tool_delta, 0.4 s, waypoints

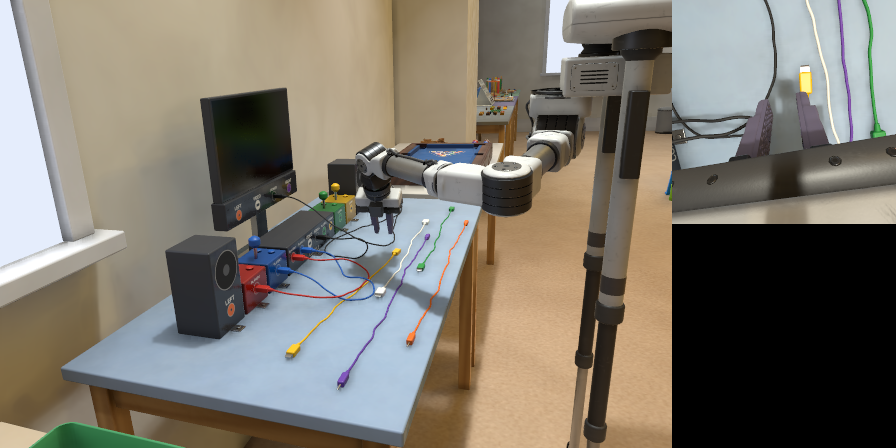R 103 420 1318, 13 91 40, 95 1 -31, 26. Base. Camera 500, -2 29 96, 100 6 0

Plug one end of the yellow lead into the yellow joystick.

R487522516492500515500 B500500500
